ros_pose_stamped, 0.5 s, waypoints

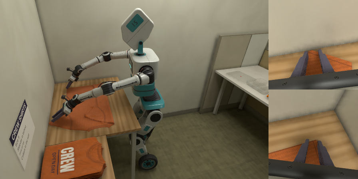R 752 -290 814, 54 -17 -82, -29 -96 0, 31. L 788 214 817, 79 7 -62, 8 -100 0, 36. Base. Camera 352 1398 1771, -15 -84 -52, -99 16 2
right_pose: {position: {x: 0.7518, y: -0.2900, z: 0.8141}, orientation: {x: 0.944, y: -0.140, z: 0.295, w: 0.045}}
right_gripper: {position: 0.0305}
left_pose: {position: {x: 0.7879, y: 0.2145, z: 0.8167}, orientation: {x: -0.898, y: -0.038, z: -0.438, w: 0.018}}
left_gripper: {position: 0.0356}
base: {forward: 0.0000, left: 0.0000, turn_left: 0.000}

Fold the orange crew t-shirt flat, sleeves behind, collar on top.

right_pose: {position: {x: 0.7582, y: -0.2919, z: 0.8016}, orientation: {x: 0.943, y: -0.140, z: 0.299, w: 0.042}}
left_pose: {position: {x: 0.7987, y: 0.2168, z: 0.8022}, orientation: {x: -0.897, y: -0.039, z: -0.439, w: 0.018}}
